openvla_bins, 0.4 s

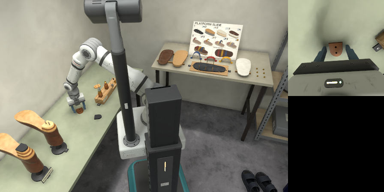R -458 95 1489, 5 75 66, 89 -33 31, 63. Base. Camera 1037, -5 -75 -66

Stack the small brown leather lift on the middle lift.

128 128 128 128 128 128 78 128 128 128
